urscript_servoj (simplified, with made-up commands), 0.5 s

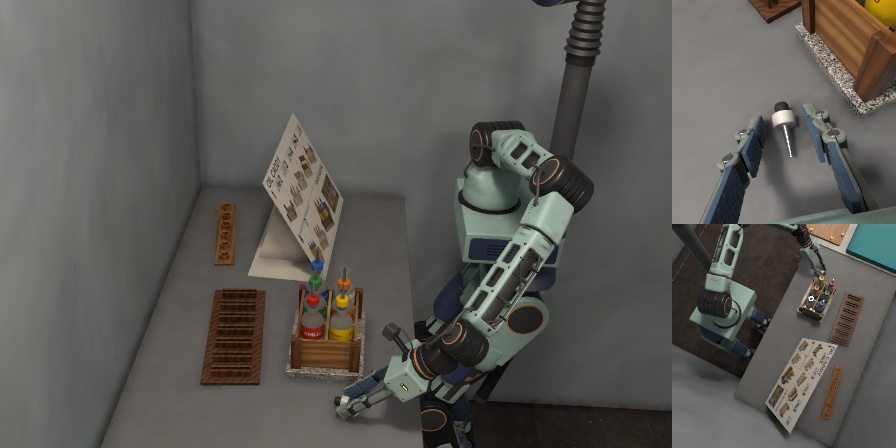R joints -104 73 -41 79 -8 43 105, 336 519 25, 69 -17 -70, -23 -97 1, 46. Torso joints 379. Base. Camera 347 1666 1110, 3 -86 -51, -100 -5 4
servoj([-1.8158, 1.2772, -0.7242, 1.3781, -0.1335, 0.7454, 1.8399])
rq_move(170)
set_torso([0.379])
set_base([0.000, 0.000, 0.0000])

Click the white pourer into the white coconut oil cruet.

servoj([-1.8160, 1.2784, -0.7236, 1.3770, -0.1330, 0.7455, 1.8405])
rq_move(244)
set_base([0.000, 0.000, -0.0006])
